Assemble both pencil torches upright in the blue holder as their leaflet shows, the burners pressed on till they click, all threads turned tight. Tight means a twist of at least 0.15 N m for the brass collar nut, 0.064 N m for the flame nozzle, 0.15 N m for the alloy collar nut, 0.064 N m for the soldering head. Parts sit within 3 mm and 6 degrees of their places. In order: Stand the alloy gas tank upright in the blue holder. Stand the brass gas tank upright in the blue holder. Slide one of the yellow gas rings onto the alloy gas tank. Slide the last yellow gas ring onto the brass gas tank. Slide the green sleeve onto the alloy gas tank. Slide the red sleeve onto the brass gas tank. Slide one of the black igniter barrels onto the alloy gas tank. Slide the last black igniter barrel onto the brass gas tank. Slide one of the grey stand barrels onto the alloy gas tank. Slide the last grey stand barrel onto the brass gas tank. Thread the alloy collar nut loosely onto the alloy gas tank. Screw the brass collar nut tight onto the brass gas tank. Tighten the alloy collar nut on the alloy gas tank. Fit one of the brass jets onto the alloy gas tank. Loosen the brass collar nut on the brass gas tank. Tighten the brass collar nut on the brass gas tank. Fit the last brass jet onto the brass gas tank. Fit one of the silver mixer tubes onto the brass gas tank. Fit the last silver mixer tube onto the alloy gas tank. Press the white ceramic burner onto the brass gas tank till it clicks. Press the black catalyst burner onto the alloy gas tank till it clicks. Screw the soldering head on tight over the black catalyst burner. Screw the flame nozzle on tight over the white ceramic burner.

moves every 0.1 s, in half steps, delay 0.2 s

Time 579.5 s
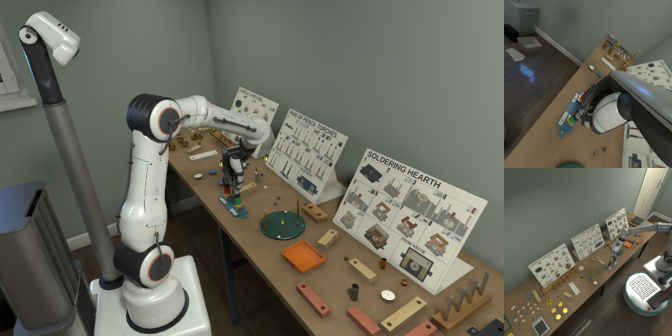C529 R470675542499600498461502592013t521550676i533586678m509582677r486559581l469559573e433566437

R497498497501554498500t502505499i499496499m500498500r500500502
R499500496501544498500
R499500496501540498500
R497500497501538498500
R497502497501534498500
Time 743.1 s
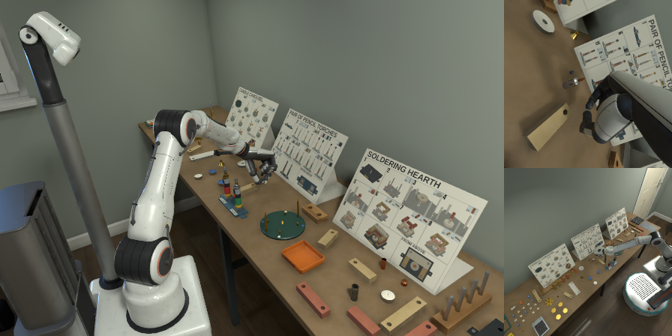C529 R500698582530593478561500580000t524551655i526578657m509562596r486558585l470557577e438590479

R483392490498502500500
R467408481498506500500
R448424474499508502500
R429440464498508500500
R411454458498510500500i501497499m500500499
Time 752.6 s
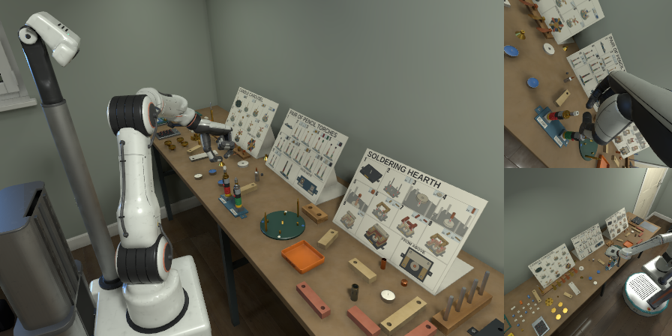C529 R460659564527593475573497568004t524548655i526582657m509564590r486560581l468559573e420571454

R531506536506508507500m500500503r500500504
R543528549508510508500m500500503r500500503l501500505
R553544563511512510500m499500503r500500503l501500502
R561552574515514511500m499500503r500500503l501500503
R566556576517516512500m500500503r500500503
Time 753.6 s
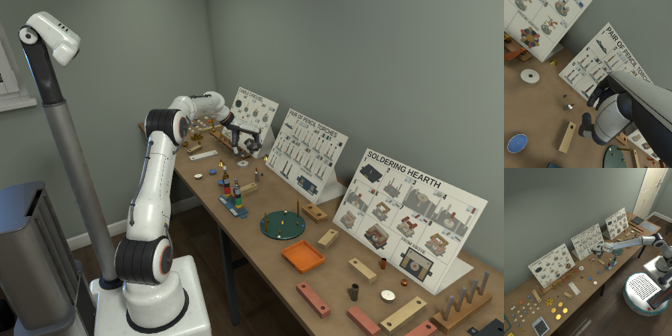C529 R484674595506599488587501549007t524546655i525588657m509562605r486557593l470556584e432589480

R541564552516510504500
R529572536513508503500
R515578519
R506578507
R500566500
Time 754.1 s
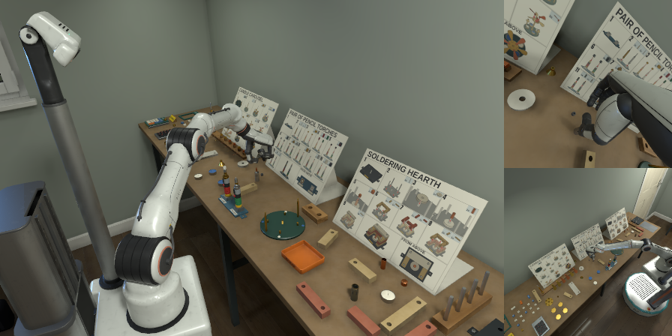C529 R495694610499600498592501540007t524546655i525588657m509562605r486557594l470556584e441611494

R498548499
R498520499
R497504497502500500500
hold
R500496498
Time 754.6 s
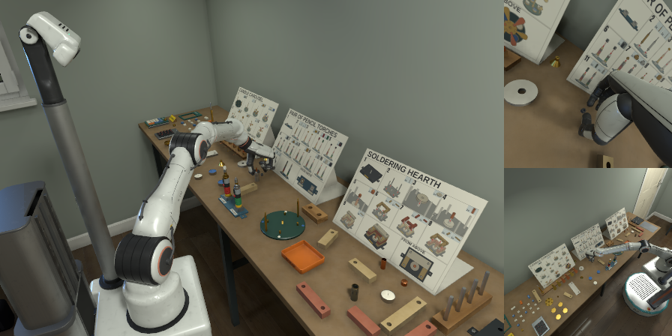C529 R495705611500600500592500540007t524546655i525588657m509562605r486557594l470556584e441614495

hold
hold
hold
R499504502
R499512506
R499516504
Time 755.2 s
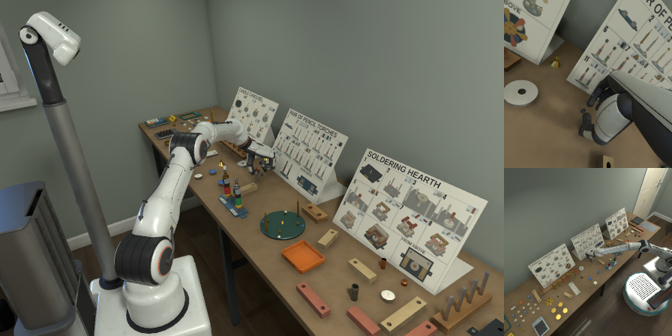C529 R495706611500600500592500540007t524546655i525588657m509562605r486557594l470556584e441615496

R498514500
hold
hold
hold
hold
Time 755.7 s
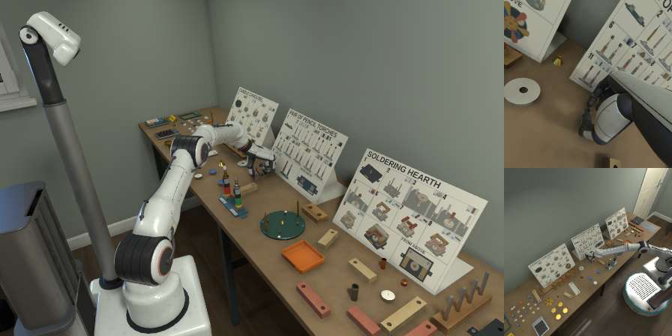C529 R495709612500600500592500540007t524546655i525588657m509562605r486557594l470556584e441617497

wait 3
Rt500505500i500495500
hold
Ri500494500
Rt500503500i501494500
Ri501494499
Rt500503500i501494499
Rt500500499i500498498r500500499
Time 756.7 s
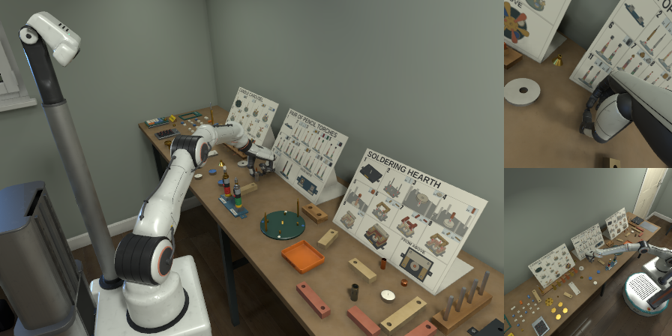C529 R495709612500600500592500540000t524551655i525582657m509562605r486557594l470556584e441617497

Rt501501498i500497498m500500496r500500496l500500497
R499496496i500498498l501500496
R499492496t501504498i501497499m500500495r500500496
R500484498t500504499m500500495r500500496l501501496
R500480498r500500496
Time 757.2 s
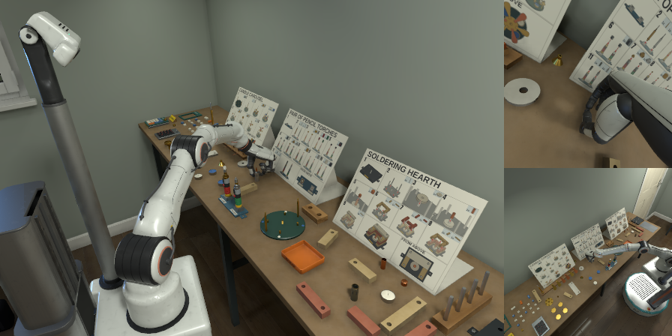C529 R495709612500600500592500540000t525551654i526579656m509562601r486557590l470556581e441616497

R500464498t500502500i500497499m500500496r500501497l500501497
R500446498r499502498
R499424496m500500499
R498410490i500498499
R495410479m500500501r500501500
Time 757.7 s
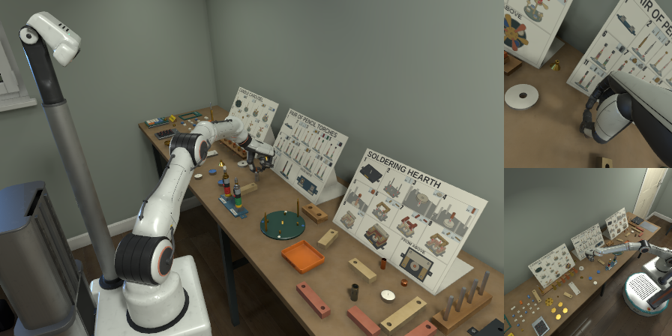C529 R496701612500600500592500540000t524551655i526579657m509562596r486557586l470557577e441614496

R489424462500502500500
R479440441
R470450421498504500500
R467458405498504500500t500503499i500497499
R465462397498504500500m500501500
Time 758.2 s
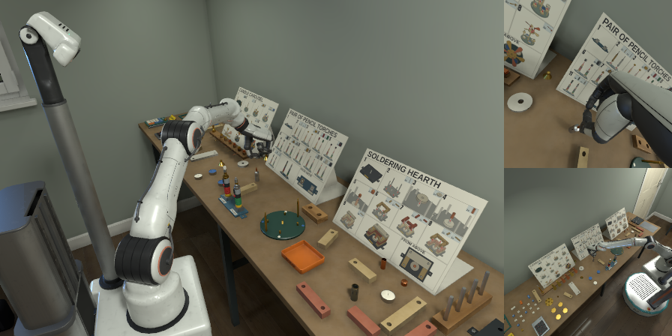C529 R493681605500600501592499539000t524551655i526579657m509562596r486559585l470557577e438599487

R462464394498504500500i501496498m500501499r500501499
R462466396496506501500t501504498l500500499
R464466396m500500499
R464466396496504501500
R464466394496506501500
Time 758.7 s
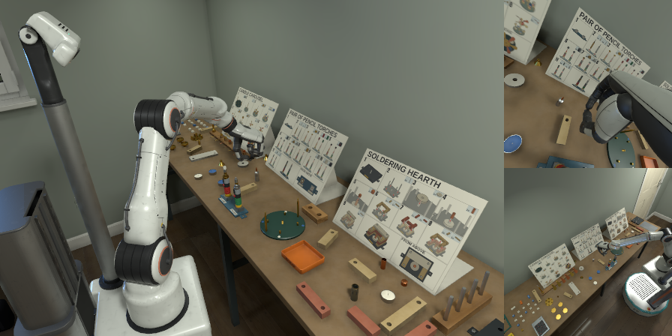C529 R483669575501600502594499535000t524552655i526579657m509563595r486559585l469557577e429573458

R464466396
R467468405497504503500
R474474420497504503500
R481490441
R487508462496502501500
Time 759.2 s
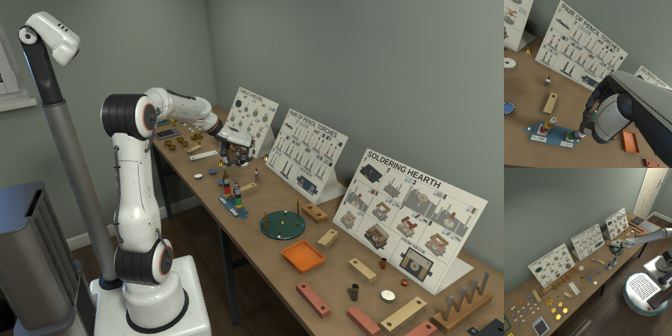C529 R473660548501600502595499531000t525552654i526579657m509562595r486559585l469557576e423564433

R493522479
R498530490t500503499r500500499
R499526496t500502499i500497498r499500500
R500514498498500500500m500500501l501500501
Rt500503499r500499501
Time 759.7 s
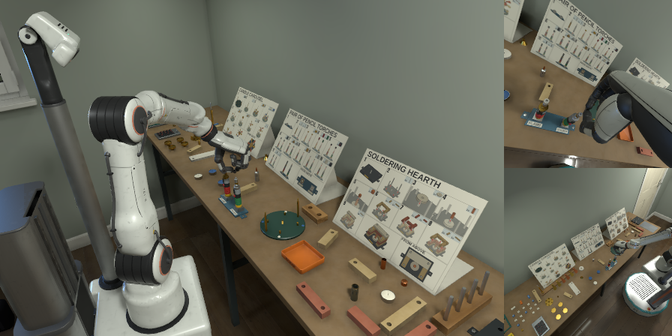C529 R471664541501600501595499530000t525552655i526579657m509562595r486559584l469557576e422564429

hold
hold
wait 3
R502500501496500509500
R503504503490500517500
R503506505488500519500
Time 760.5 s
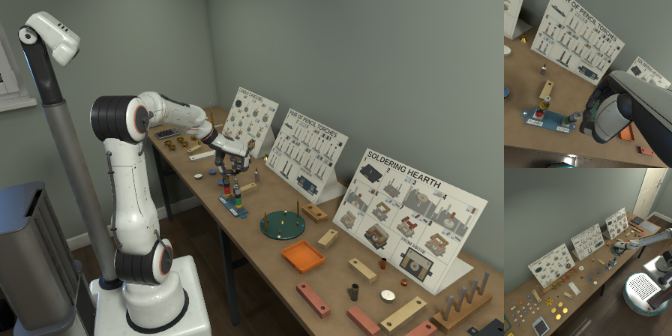C529 R470666541500600499595501531000t525552655i526579657m509562596r486559585l470557577e422564431

R503504503490500517500
hold
R500498498499500502500
hold
hold
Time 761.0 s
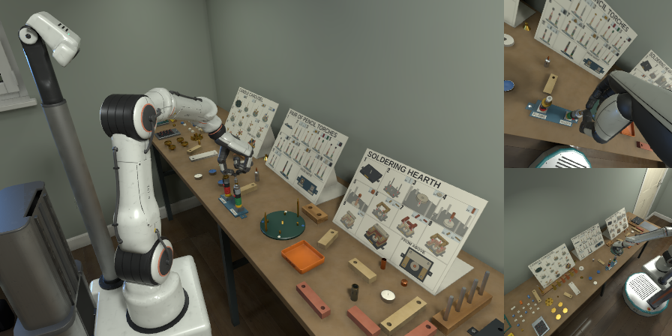C529 R470667542487599491594515530000t525552655i526579657m509562596r486559585l470557577e425565437

hold
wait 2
R503502497
R505506497500500502500
R505506495
R503504495
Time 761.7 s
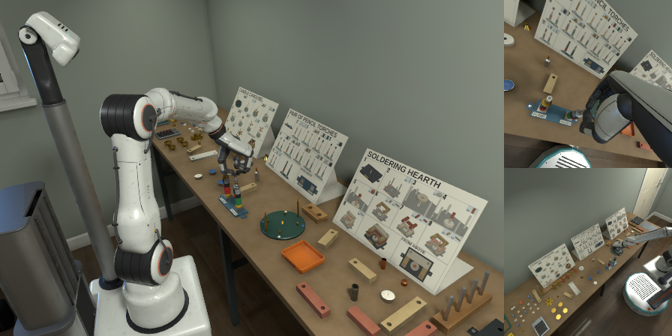C529 R471667541486599491594516530000t525552655i526579657m509562596r486559585l470557577e425565437

hold
hold
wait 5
R501500498499500506500
R503502497498500509500
R503502497499500506500
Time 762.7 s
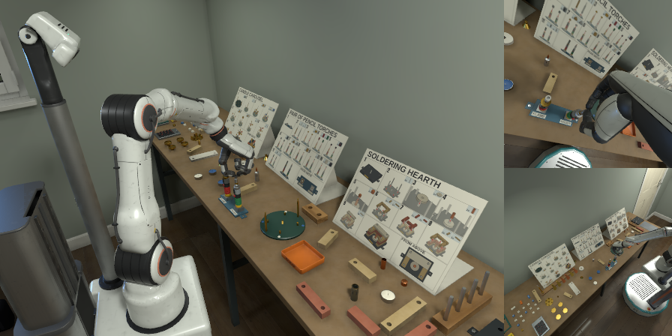C529 R471668541486599491594516530000t525552655i526579657m509562596r486559585l470557577e425565437

hold
hold
hold
hold
hold
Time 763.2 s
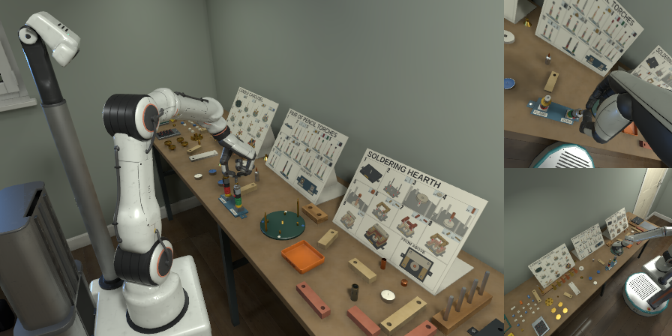C529 R471669541481598491593521530000t525552655i526579657m509562596r486559585l470557577e426566438

hold
R500500498
R498504500
hold
R500500498
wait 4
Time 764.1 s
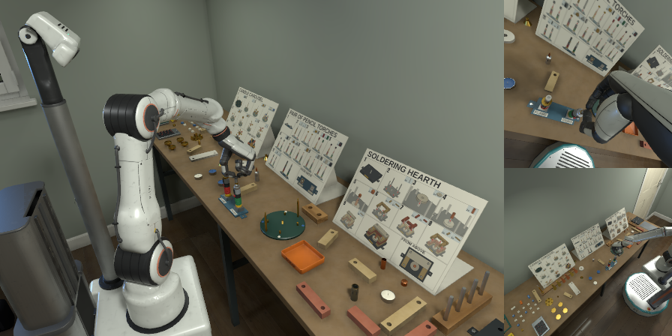C529 R471670541481598491593521530000t525552655i526579657m509562596r486558585l470557577e426566438

hold
R500500498
R500502498
R500502498
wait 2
Rt500505498i501495498m500500501r500500501
R500502498t500509496i501492496m500500499r500501499
R500506498t501513494i502488494m500501497r500501497l500501498
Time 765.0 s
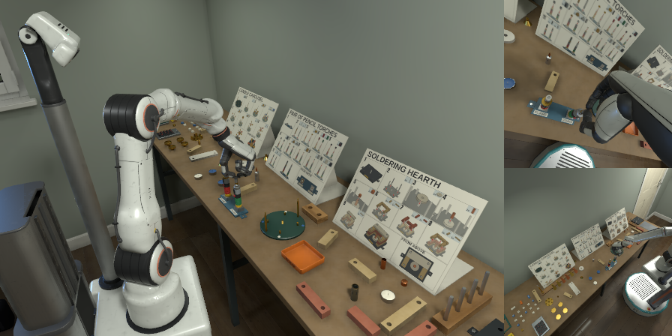C529 R471670541481598491593521530000t525552655i526579657m509562596r486558585l470557577e426566438

R500512498t502514493i503486493m500500496l500501497
R499516496m500501496r499501496l500501497
R499520496500500500500m500501497l500501497
Rt501514494r499501497l500501498
hold
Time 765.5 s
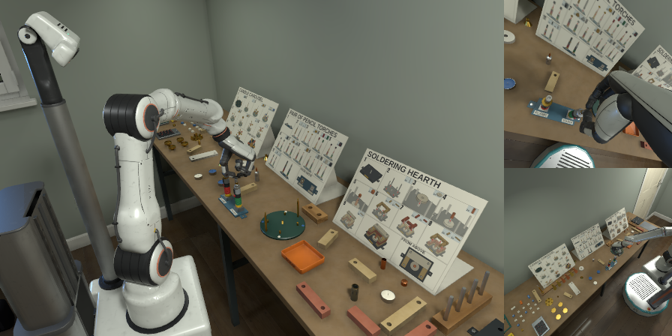C529 R471670542481598491593520530000t525552654i527579657m509563591r486560582l469558574e426566438

hold
R499510494
R499502494
R499496496
R500494498
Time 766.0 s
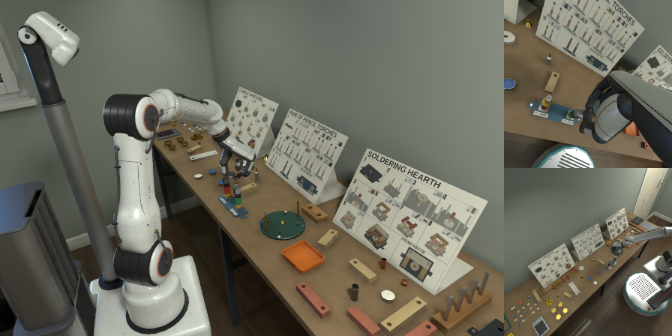C529 R471670541482598492593520530000t525552654i527579657m509564590r485560580l469559573e426566438

R500494498t501512495i501487493m500500499r500501499
Rt501508497i501491495m500500498l501501499
Rt501506497i501492495
hold
Ri501493496
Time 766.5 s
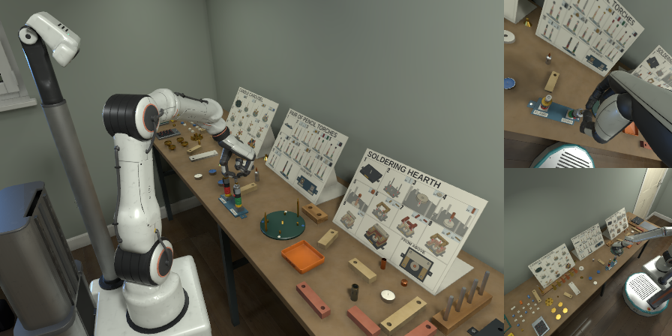C529 R471670541481598491593521530000t524552655i526579658m509564589r485561579l469560572e426566438

hold
hold
R500502498
R500504498
hold
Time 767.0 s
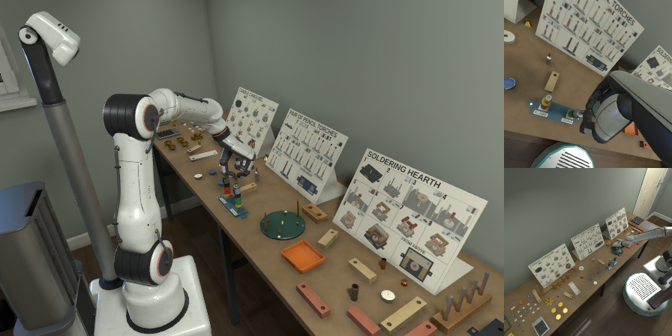C529 R471670541481598491593521530000t524552655i526579658m509564588r486561579l469560572e426566438

Rt501508497i502492496m500500501
Rt501507497i502493496
hold
Ri501494496
Rt500502499i500498499
